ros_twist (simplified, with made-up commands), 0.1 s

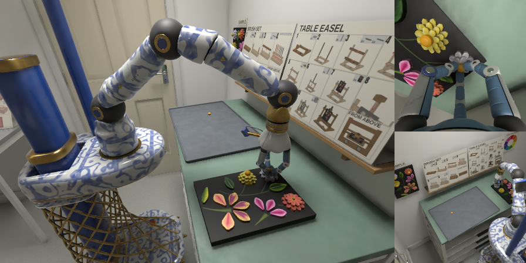R 562 -248 52, 0 0 -100, 96 28 0, 11, tips 0 -13 146, 13 7 146, -11 6 146. Base. Camera 260 -673 470, 14 86 -49, 98 -20 -6

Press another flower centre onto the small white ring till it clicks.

twist: {linear: {x: 0.000, y: 0.000, z: -0.012}, angular: {x: 0.00, y: 0.00, z: 0.00}}
gripper: {position: 0.029}
thumb: {thumb_x: 0.000, thumb_y: 0.029, thumb_z: -0.031}
index: {index_x: -0.028, index_y: -0.016, index_z: -0.046}
middle: {middle_x: 0.027, middle_y: -0.018, middle_z: -0.046}
cmd_vel: {linear: {x: 0.000, y: 0.000}, angular: {z: 0.00}}
